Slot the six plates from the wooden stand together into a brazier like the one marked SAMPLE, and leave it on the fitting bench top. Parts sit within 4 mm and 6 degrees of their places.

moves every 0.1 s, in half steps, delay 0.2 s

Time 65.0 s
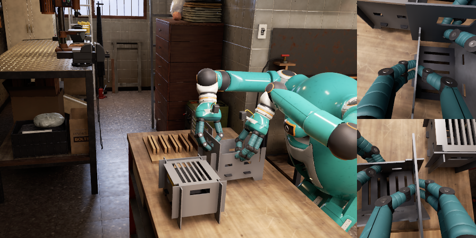C519 R529613515506588453405491471000t500492644i512506646m488506646e545578613 L554617509454586477463505593000t500508644i512494646m488494646e611579455

R502516500
hold
hold
Rt500515493i500487494m500489495 L500504500t500485492i500512495m500512494
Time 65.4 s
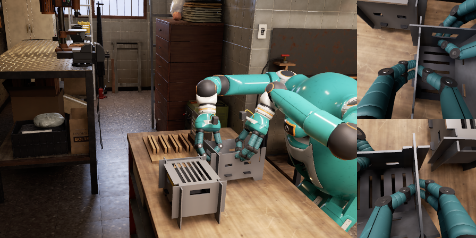C519 R529621515506588453405491471000t500492644i512506646m488506646e545583614 L554617509454586477463505593000t500508644i512494646m488494646e611579455

Rt500499500i500499500m500499500 L500502500t500499500i500501500m500501500
Rt500498500i500501500m500501500 Lt500502500i500499500m500499500
R500500500t500497500i500502500m500502500 L500500500t500502500i500498500m500498500
Rt500497499i500503499m500503499 Lt500503499i500497499m500497499
R500498500t500494500i500507499m500507499 L500496500t500508500i500491500m500491500
R500496500t500496501i500507500m500507500 Lt500517500i500483500m500483500
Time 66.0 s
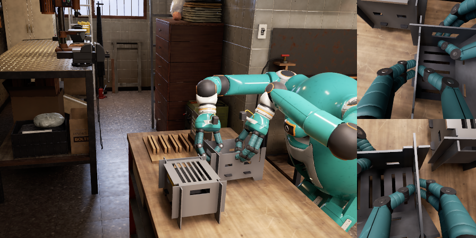C519 R530621515506588453405491471002t500489645i512509647m488508646e545583614 L554617509454586477463505593002t500511645i512492647m488491646e611579455

R500492502t500497501i500505501m500505501 L500494500t500523501i500477501m500477501
R495478511 L504478501t500526500i500474500m500474500e504472499
R493460521e496474518 L508458500t500527500i500473500m500473500e508454500
R491448529 L514446491508500502500t500525500i500473500m500474500e531456489
